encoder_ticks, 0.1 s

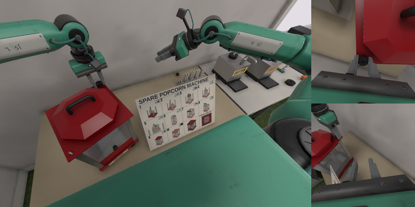R joints 90 77 -83 125 -78 41 -11, 544 -237 370, 47 67 -57, 82 -58 0, 30. L joints 105 22 -101 98 -77 83 -97, 566 37 301, 0 0 -100, -17 99 0, 25. Torso joints 634. Base. Head -24 54. Camera 122 -31 675, 54 -24 -81, -41 -91 0
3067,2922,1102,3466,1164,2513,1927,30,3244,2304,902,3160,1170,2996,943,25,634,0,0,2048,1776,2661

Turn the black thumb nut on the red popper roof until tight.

3067,2923,1102,3466,1164,2512,1927,30,3227,2304,921,3157,1161,3015,632,0,634,0,0,2048,1776,2661
